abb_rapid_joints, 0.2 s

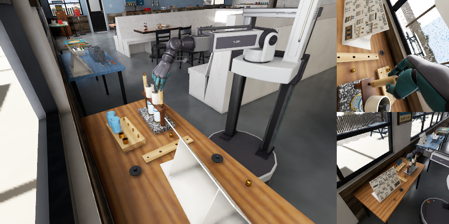R joints 29 91 70 22 -58 -60, 648 -260 283, 9 -24 -97, 94 35 0, 17, tips 15 30 122, 23 62 123, 6 63 123, -8 29 64, -17 31 56. Torso joints 707. Base. Camera 1251 397 683, -60 -60 -53, -69 72 -4
MoveAbsJ [28.8,91.4,69.8,22.5,-58.1,-60.4], vmax, fine, tool0;
g_MoveTo 16.9;
Set_thumb [14.9,30.4,121.6];
Set_index [23.4,61.7,122.7];
Set_middle [6.1,62.9,122.6];
Set_ring [-7.8,29.0,63.9];
Set_little [-17.0,31.0,56.3];
Set_torso [706.5];
Set_base [0.0,0.0,0.0];

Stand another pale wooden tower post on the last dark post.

MoveAbsJ [29.1,91.3,72.6,23.3,-59.1,-60.2], vmax, fine, tool0;
g_MoveTo 2.4;
Set_thumb [16.7,43.2,117.7];
Set_index [22.4,55.7,121.7];
Set_middle [6.0,58.0,121.3];
Set_ring [-8.7,29.6,62.7];
Set_little [-16.0,31.1,57.1];
Set_base [-0.2,0.1,0.0];
